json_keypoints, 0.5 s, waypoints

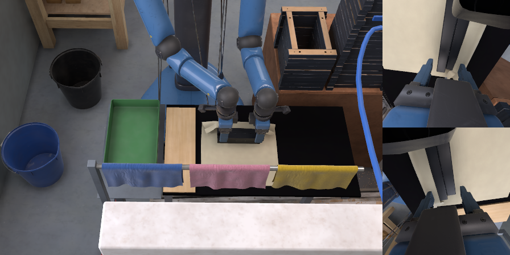R 451 121 59, 0 0 -100, 100 0 0, 67. L 454 257 59, -1 0 -100, -100 0 1, 64. Base. Camera 1361 -18 1542, -53 1 -85, 0 100 1
{"right": {"points": [451.2, 121.2, 179.0, 407.8, 121.2, 59.0, 494.6, 120.9, 59.0]}, "left": {"points": [454.6, 256.2, 178.5, 411.6, 256.7, 58.8, 495.9, 256.5, 58.2]}, "base": [0.0, 0.0, 0.000]}

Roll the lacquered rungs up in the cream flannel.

{"right": {"points": [463.7, 121.0, 177.6, 420.3, 121.0, 57.6, 507.1, 120.7, 57.6]}, "left": {"points": [467.1, 256.0, 177.2, 424.3, 256.4, 57.4, 508.6, 256.2, 57.0]}, "base": [0.2, 0.0, 0.000]}
